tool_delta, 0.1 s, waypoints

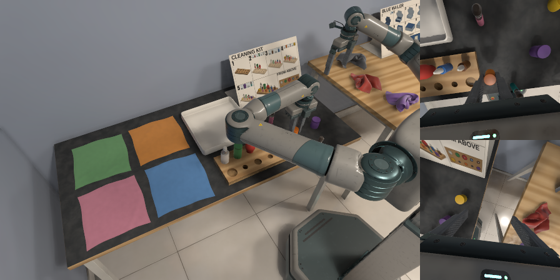R 620 812 1203, 0 100 0, 83 0 56, 128. L 359 917 860, 1 100 0, 90 0 43, 32. Base. Camera 1810, -3 75 66, 100 4 0

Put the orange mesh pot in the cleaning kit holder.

R500499500500500500500 L492449500500500500497
